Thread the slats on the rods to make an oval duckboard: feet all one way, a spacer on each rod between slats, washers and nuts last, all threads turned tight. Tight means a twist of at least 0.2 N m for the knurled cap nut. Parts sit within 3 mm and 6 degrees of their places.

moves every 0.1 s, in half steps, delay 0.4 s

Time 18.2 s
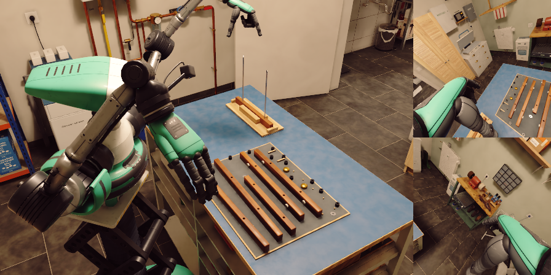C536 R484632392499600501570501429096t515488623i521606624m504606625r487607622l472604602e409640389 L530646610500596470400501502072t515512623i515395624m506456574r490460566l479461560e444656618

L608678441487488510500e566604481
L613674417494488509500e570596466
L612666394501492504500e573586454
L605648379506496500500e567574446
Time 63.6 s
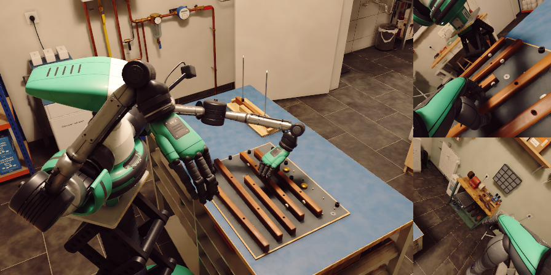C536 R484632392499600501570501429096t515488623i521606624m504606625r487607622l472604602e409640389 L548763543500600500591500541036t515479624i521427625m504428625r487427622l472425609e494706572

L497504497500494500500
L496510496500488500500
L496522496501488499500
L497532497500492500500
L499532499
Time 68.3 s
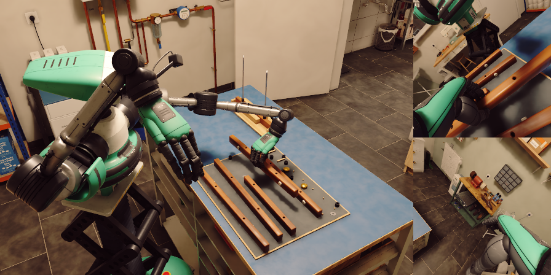C536 R475632410499600501570501429096t515488623i521606624m504606625r487607622l472604602e398640409 L537756560500600500588500547017t516469624i521437625m504438625r488439622l472440609e483706596

B472528500
R503502494500500500500 B478522501
B484516500
B492508500
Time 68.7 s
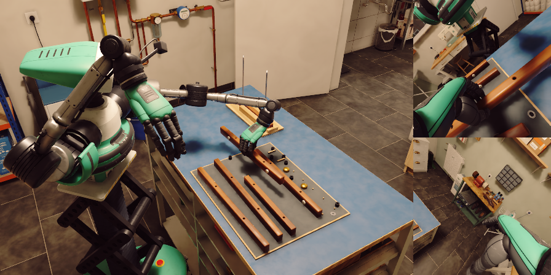C536 R465631429499600501570501429096t515488623i521606624m504606625r487607622l472604602e388640427 L528756578500600500588500547017t516469624i521437625m504438625r488439622l472440609e473706614

hold
hold
hold
hold
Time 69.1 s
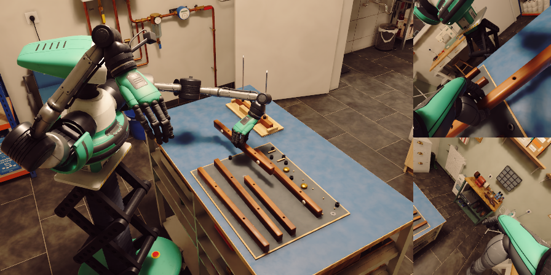C536 R459631440499600500570501429096t515488623i521606624m504606625r487607622l472604602e384640436 L522756589500600500588500547017t516469624i521437625m504438625r488439622l472440609e469706622

hold
L497478503t497484495
L500456500e503474511
L501424499e506452517
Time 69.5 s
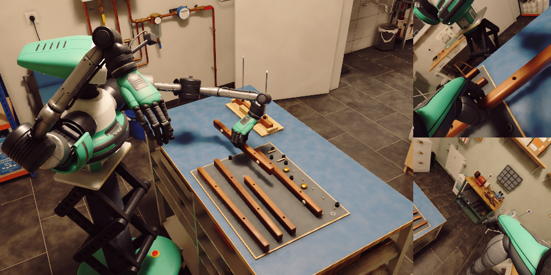C536 R460632438499600501570501429096t515488623i521606624m504606625r487607622l472604602e384640436 L522756588500600500588500547017t516469624i521437625m504438625r488439622l472440609e469706622

L500404503500496500500e506440520
L500400506500490500500e504440518
L503410511500484500500e500446517
L507428516499476501500e499460516
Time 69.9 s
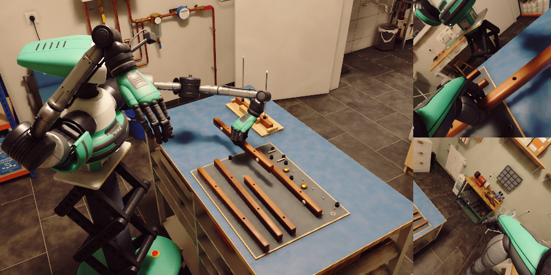C536 R460632439499600501570501429096t515488623i521606624m504606625r487607622l472604602e384640436 L522750589500600500588500547017t515470624i521437625m504438625r488438622l472439609e469701624

L510440518499470501500
L514452523500464500500
L516456524500462500500
L514458525500460500500
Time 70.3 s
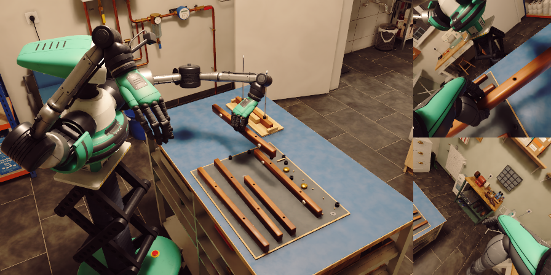C536 R459632439499600501570501429096t515488623i521606624m504606625r487607622l472604602e384640436 L523731590501600500584499554017t515470624i521437625m504438625r488438622l472439609e469690628

L513458524500458500500
L513458524499458499500
L516458524499460499500
L516458524500460500500
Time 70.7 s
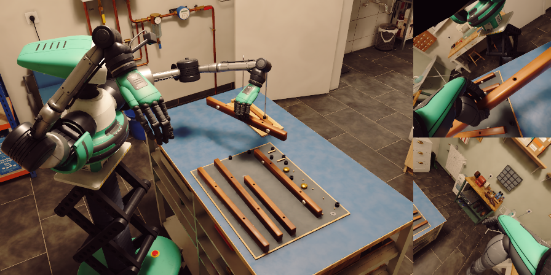C536 R460632439499600501570501429096t515488623i521606624m504606625r487607622l472604602e384640436 L526721595500600500568500574017t515470624i521437625m504438625r488438622l472439609e468687632

L516458524500460500500
L514460525501460499500
L513460524500460497500e483484526
L513458524499460499500e483484523
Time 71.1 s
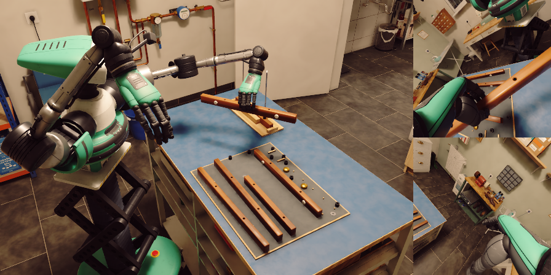C536 R460632439499600501570501429096t515488623i521606624m504606625r487607622l472604602e384640436 L529713600500600500543500590017t515470624i521437625m504438625r488438622l472439609e465685636

L514458525499460499500e486482520
L516458524500460500500
L514458523500460500500
L514456523500460500500
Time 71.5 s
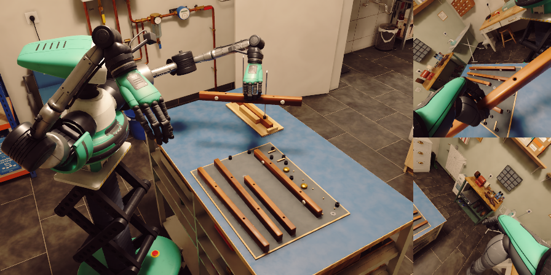C536 R460632439499600501570501429096t515488623i521606624m504606625r487607622l472604602e384640436 L532705605500600500515500599017t515470624i521437625m504438625r488438622l472439609e462682641

L514458525500460497500
L513462527500458497500
L513466530501458499500
L513470532500460500500
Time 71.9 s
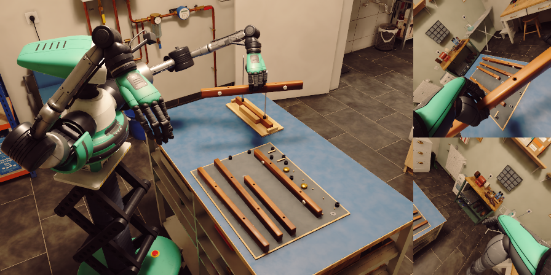C536 R460632439499600501570501429096t515488623i521606624m504606625r487607622l472604602e384640436 L535697610500600500486500599017t515470624i521437625m504438625r488438622l472439609e460679644

L512476537500460500500
L507484541499460499500
L506488545500460497500
L506494551501460499500
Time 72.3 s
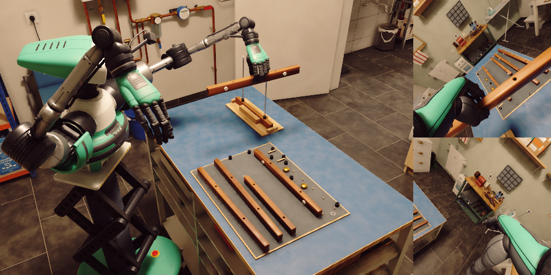C536 R459632439499600501570501429096t515488623i521606624m504606625r487607622l472604602e384640436 L538689616500600500458500591017t515470624i521437625m504438625r488438622l472439609e457677647

L507496552500460500500
L506498551500460500500
L506498551500460500500
L505498552501460499500
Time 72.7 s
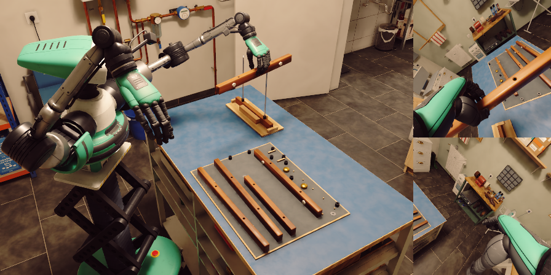C536 R460632439499600501570501429096t515488623i521606624m504606625r487607622l472604602e384640436 L540687625500600500433500575017t515470624i521437625m504438625r488438622l472439609e453677651

L506496551500460497500t499484495m501504498r500502499
L505496552499460499500
L506498551500460500500
L507498552500460500500e489494506
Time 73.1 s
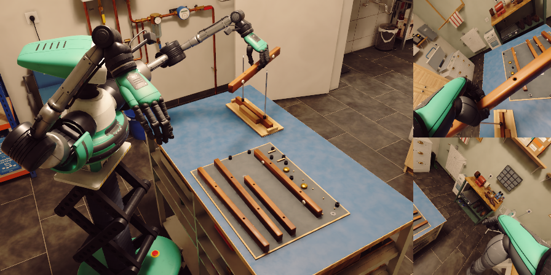C536 R460632439499600501570501429096t515488623i521606624m504606625r487607622l472604602e384640436 L542687636499600500415500552017t515470624i521437625m504438625r488438622l472439609e449678655

L507498552501460499500e492490506
L507496552501460499500
L505498552500460500500
L506496551500460500500
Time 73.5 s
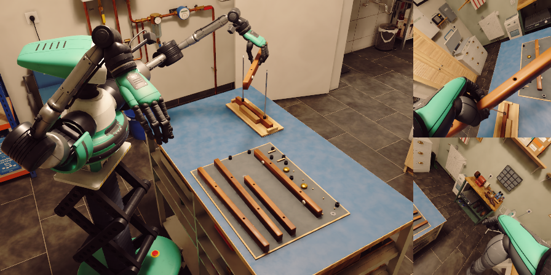C536 R459632439499600501570501429096t515488623i521606624m504606625r487607622l472604602e384640436 L543687647500600500403500526017t515470624i521437625m504437625r488438622l472439609e447678656

L506496551501460499500
L506496551501460499500
L506496551501460499500
L506496551500460500500
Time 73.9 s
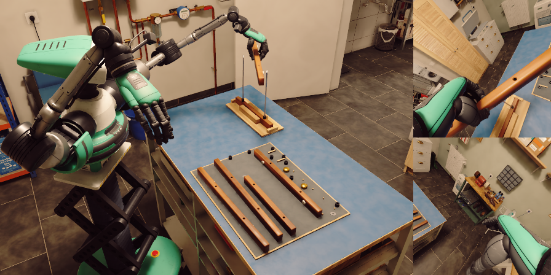C536 R460632439499600501570501429096t515488623i521606624m504606625r487607622l472604602e384640436 L544687658500600499400500497017t515470624i521437625m504437625r488438621l472439609e446677657

L506496545500464500500
L505498535501474499500
L503498520501482499500
L501496510
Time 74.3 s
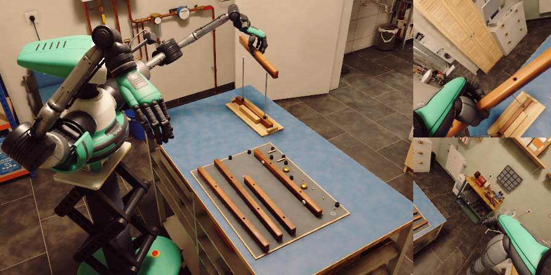C536 R460632439499600501570501429096t515488623i521606624m504606625r487607622l472604602e384640436 L546687669500600500405500468017t515470624i521437625m504437625r488438621l472439609e448676655

L500496503
hold
hold
hold
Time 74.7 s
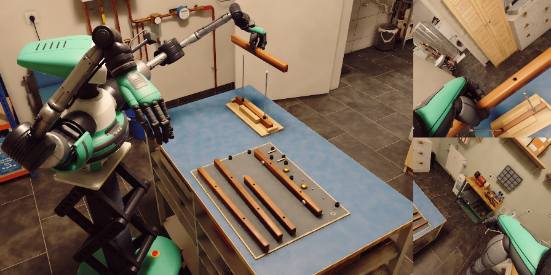C536 R460632439499600501570501429096t515488623i521606624m504606625r487607622l472604602e384640436 L547687675500600500412500452017t515470624i521437625m504437625r488438621l472439609e450675654

hold
L497496500
hold
hold
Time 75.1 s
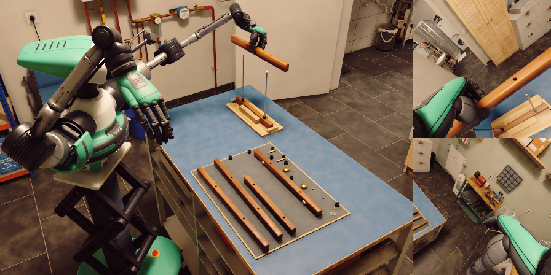C536 R460632439499600501570501429096t515488623i521606624m504606625r487607622l472604602e384640436 L547687675500600500412500452017t515470624i521437625m504437625r488438621l472439609e450675654

hold
L496502499
L491510497499502501500
L487520493499504504500
L484526490499506504500t500484495m500504499l501501500
L487526490
L491524494499502501500
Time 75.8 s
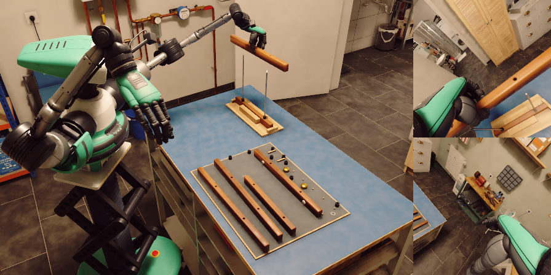C536 R460632439499600501570501429096t515488623i521606624m504606625r487607622l472604602e384640436 L546688675500600500412500452017t515470624i521437625m504437625r488438621l472439609e449676655

L496522496
L499520499
L500516500
L499514501
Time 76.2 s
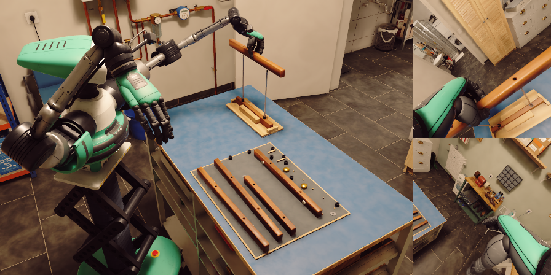C536 R460632439499600501570501429096t515488623i521606624m504606625r487607622l472604602e384640436 L543693674498600499411498455017t515470624i521437625m504437625r488438621l473440609e445678658

L499510501
hold
hold
hold
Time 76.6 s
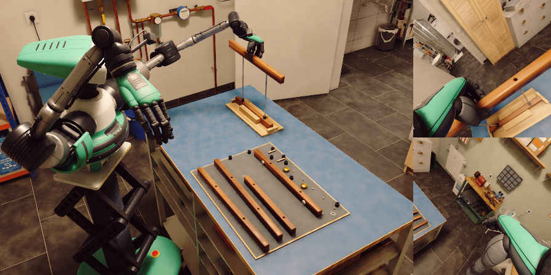C536 R459632439499600501570501429096t515488623i521606624m504606625r487607622l472604602e384640436 L543697673498600499411498455017t516470624i521437625m504438625r488438621l473440609e444679659

L497500503499500499500
L499496504496500499500
L499492504496500499500r500501500l499501500
L499488504493500499500
L499484501491500497500
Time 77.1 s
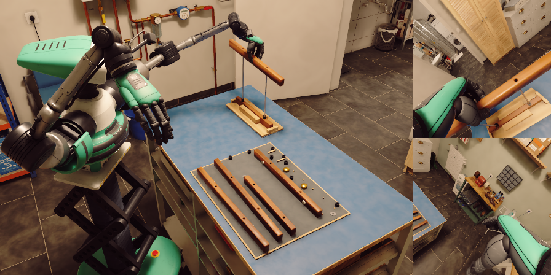C536 R460632439499600501570501429096t515488623i521606624m504606625r487607622l472604602e384640436 L543697673498600499411498455017t516470624i521437625m504438625r488438621l473440609e444679659

L497482500493500496500
L497482500
L499484501497500497500
L500484500r500502499l501502499
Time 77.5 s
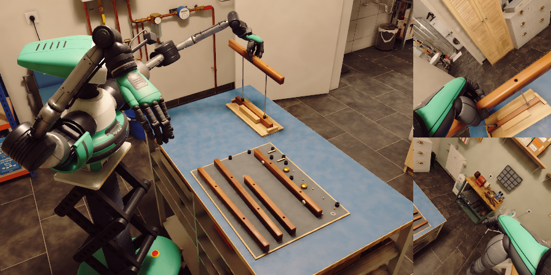C536 R460632439499600501570501429096t515488623i521606624m504606625r487607622l472604602e384640436 L543696674499600494411496455017t516470624i521437625m504438625r487438621l472440609e444679659

L500486500
L499488499
L499492499
hold
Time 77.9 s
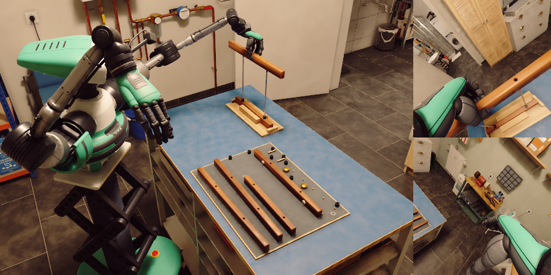C536 R459632439499600501570501429096t515488623i521606624m504606625r487607622l472604602e384640436 L543693674501600492411497455017t515470624i521437625m504438625r487438621l472440609e444678659

hold
hold
L503496500
L506492503499502501500
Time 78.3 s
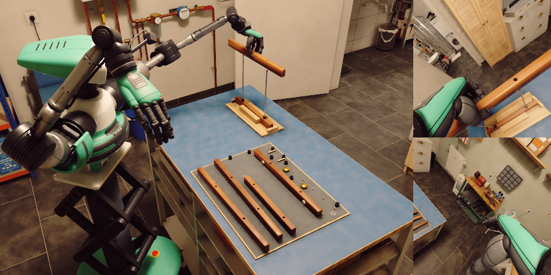C536 R460632439499600501570501429096t515488623i521606624m504606625r487607622l472604602e384640436 L543691674501600492411497455017t516470624i521437625m504438625r487439621l473441609e445678658

L509488503
L511486503500504500500
L510486504
L507490501500502500500
L501494501
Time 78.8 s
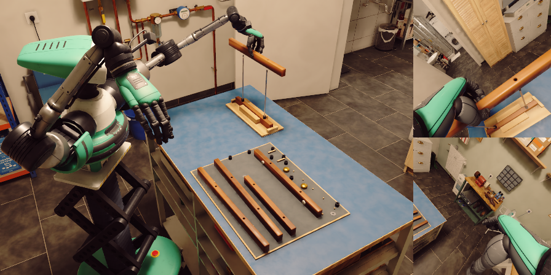C536 R460632439499600501570501429096t515488623i521606624m504606625r487607622l472604602e384640436 L544691674500600491410496456017t516470624i521437625m504438625r487439621l473441609e447677657

L500496500t498484495r500501500l500501500
hold
hold
L496502499
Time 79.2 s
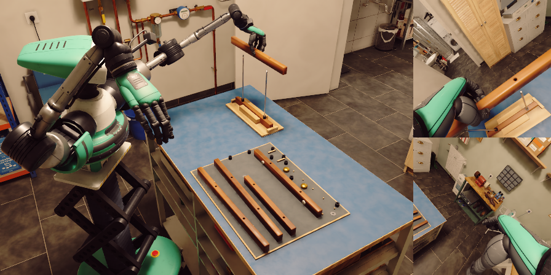C536 R460632439499600501570501429096t515488623i521606624m504606625r487607622l472604602e384640436 L546689674500600491410496457017t516470624i521437625m504438625r487439621l473441609e449676655

L493506496
L489514494500502500500
L487518493
L490518496
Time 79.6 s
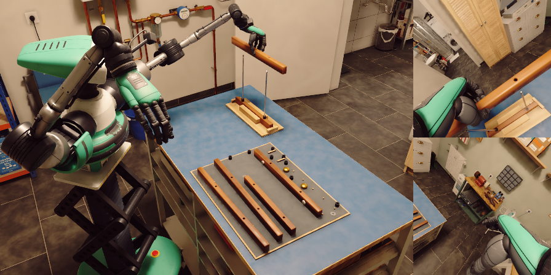C536 R460632439499600501570501429096t515488623i521606624m504606625r487607622l472604602e384640436 L546689674500600491410496457017t515470624i521437625m504438625r487438621l472440609e449676655

L494518497
L499518499
L500518500
L499514501
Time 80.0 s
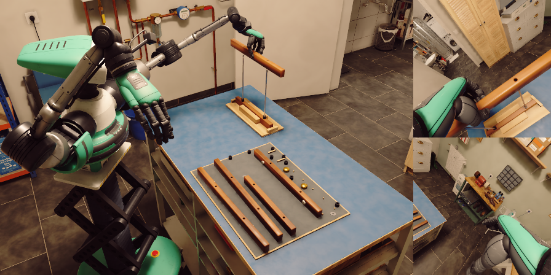C536 R460632439499600501570501429096t515488623i521606624m504606625r487607622l472604602e384640436 L544693674500600491409496458017t515470624i521437625m504438625r487438621l472440609e445678658

L499510499
L499504499
hold
hold
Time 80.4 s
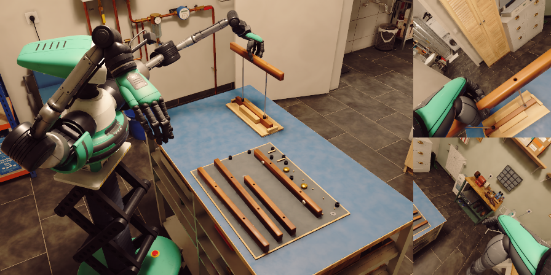C536 R460632439499600501570501429096t515488623i521606624m504606625r487607622l472604602e384640436 L544697674500600491409496458017t515470624i521437625m504438625r487438621l472440609e444679659

L499514499
L499534499
L500564500
L500584500
